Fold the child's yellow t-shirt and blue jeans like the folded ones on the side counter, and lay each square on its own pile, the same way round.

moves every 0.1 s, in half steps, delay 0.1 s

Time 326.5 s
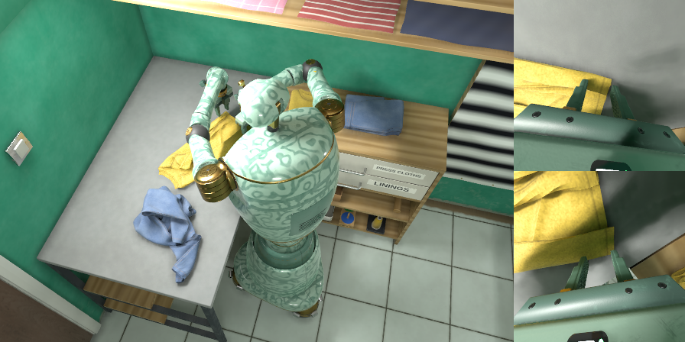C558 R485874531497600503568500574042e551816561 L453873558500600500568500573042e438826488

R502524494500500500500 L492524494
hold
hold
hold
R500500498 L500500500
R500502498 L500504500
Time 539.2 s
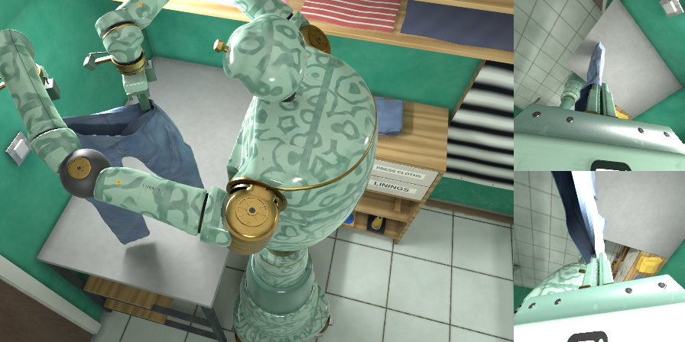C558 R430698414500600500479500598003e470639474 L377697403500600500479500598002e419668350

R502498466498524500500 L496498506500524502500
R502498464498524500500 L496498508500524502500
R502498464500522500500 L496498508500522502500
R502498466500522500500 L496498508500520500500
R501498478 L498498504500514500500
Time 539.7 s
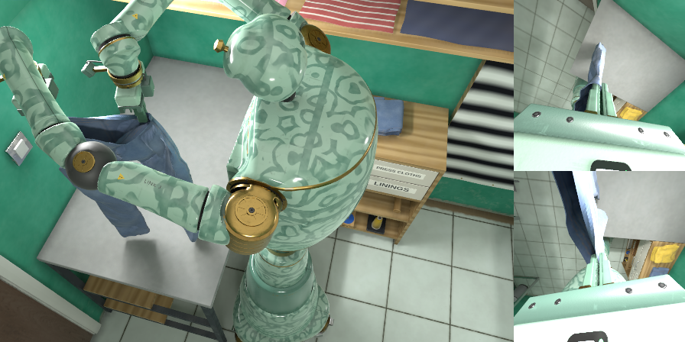C558 R429698404500600500501500600003e467639466 L375697405500600500501500600002e420668355

R502500492500504500500
hold
R504498502
L500498498
B499503499
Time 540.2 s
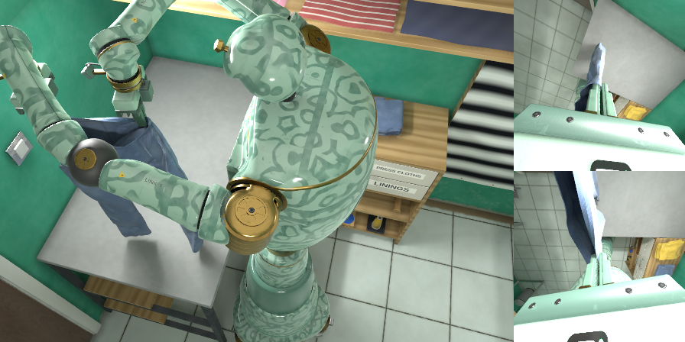C558 R429698403499600500503500600003e466639466 L375697405500600500503500600002e420668355

B499506498
B499506497
hold
B499502500
hold
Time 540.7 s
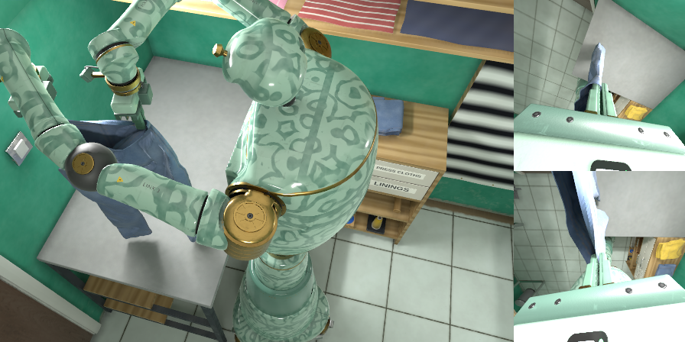C558 R429698401499600500504500600003e467639463 L375697403500600500504500600002e420668353

B500502499
B500503498
B499505498
B499505498
B499506498
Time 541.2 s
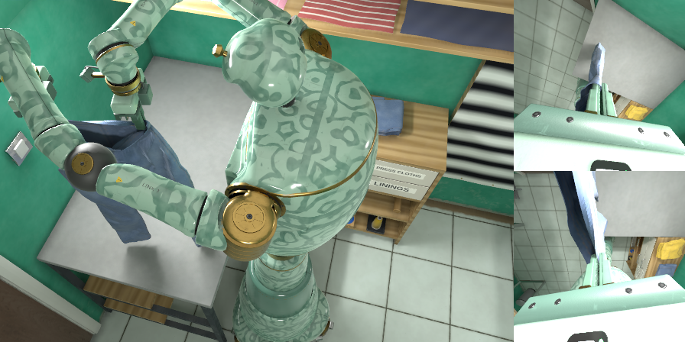C558 R429698400499600500504500600003e467639462 L375697402500600500505500600002e419668352

B498507498
B498508497
B498508497
B498508497
B498509497
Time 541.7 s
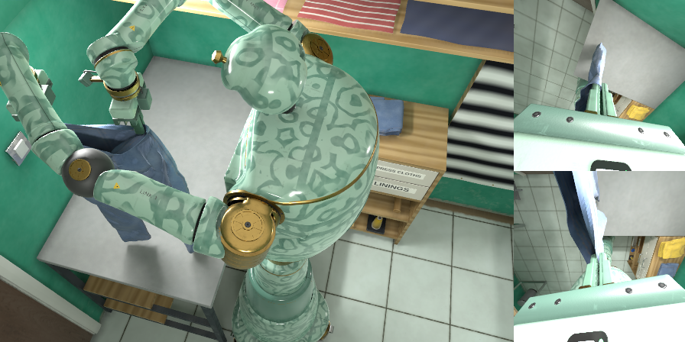C558 R429698397499600500505500600003e467639458 L375697400500600500506500600002e419668349

B498509496
B498510496
B498510496
B498510496
B498510496
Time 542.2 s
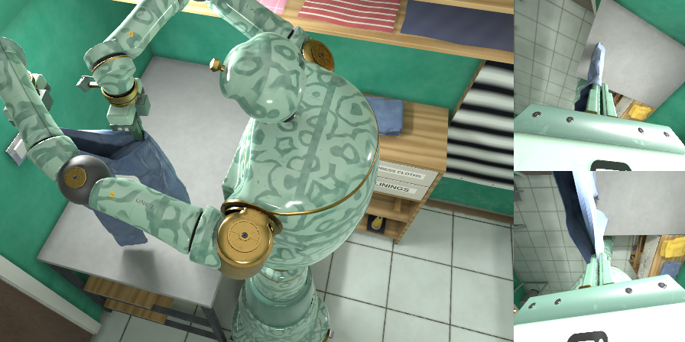C558 R429698393499600500507500600003e468639453 L375697396500600500507500600002e418668345

B498511496
B498511496
B497511496
B497510496
B498510496
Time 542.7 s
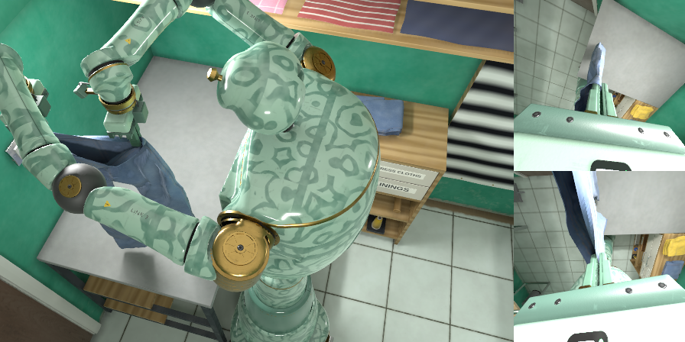C558 R428698388499600500508500600003e469639448 L374697392500600500509500600002e417668340

B498509496
B498509497
B498509497
B499508497
B499507497
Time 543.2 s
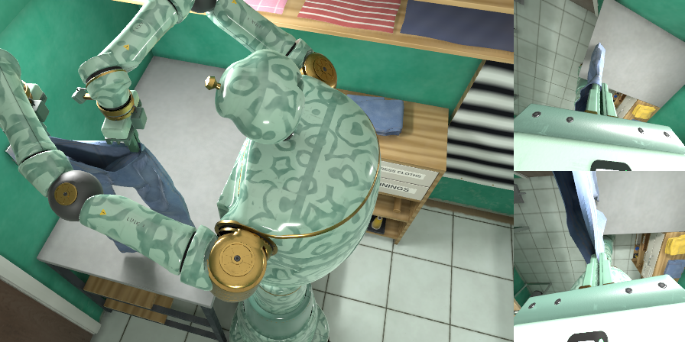C558 R428698384499600500510500600003e469639444 L374697389500600500510500600002e416668337

B498507497
B498506498
B499505498
B499504498
B499504498
